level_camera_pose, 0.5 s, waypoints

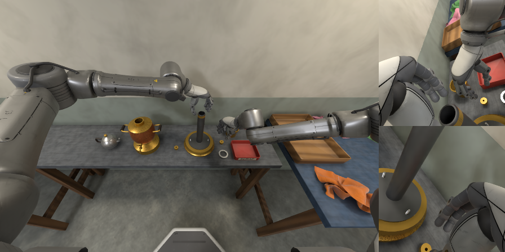R 192 571 483, 0 100 0, -44 0 90, 36, tips 14 25 134, 25 77 136, 6 77 135, -11 78 131. L 58 411 498, 9 99 4, -92 10 -37, 51, tips 13 -17 134, 25 -84 135, 7 -85 135, -12 -85 131. Base. Head 0 46. Camera 684, 0 72 69, 100 0 0
R548643371500600500456500590036t500500500i500500500m500500500r500500500 L514603375509599504408510463051t500500500i500500500m500500500r500500500 B500500500 E500500

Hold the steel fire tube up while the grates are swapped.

L514609374509599504408510463052i500499500
